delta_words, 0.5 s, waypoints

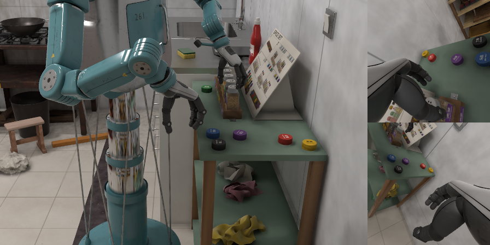R 1 466 1006, 0 100 0, 86 0 51, 54, tips 15 12 124, 21 81 126, 4 81 125. L 181 537 1541, 0 100 0, -74 0 67, 65, tips 15 -5 124, 21 -85 125, 4 -85 125. Base. Camera 680, 1 41 91, 100 -1 0

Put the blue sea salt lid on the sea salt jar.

R down 1 close 1t500501500i500500500m500500500 L left 60 down 75 near 134 ccw 35 close 1t499499500i500499500m500498500 B500500500
